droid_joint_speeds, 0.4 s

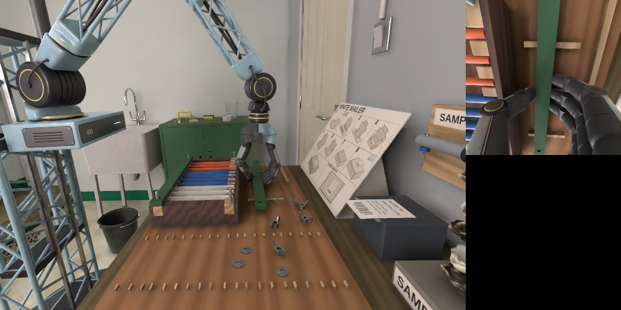R joints 17 44 13 105 -16 35 11, 696 -82 43, -4 0 -100, 99 -9 -4, 24, tips 0 -25 175, 30 23 178, 0 22 178, -30 22 178. Torso joints 566. Camera 595 -820 322, 3 96 -27, 100 -4 -5

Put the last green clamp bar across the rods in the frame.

[0.04, -0.10, 0.02, 0.04, 0.02, 0.06, -0.04, 0.94, 0.000, 0.000, 0.000, 0.000, 0.000, 0.000, 0.000, 0.000, 0.000, 0.000, 0.000, 0.000, 0.000]
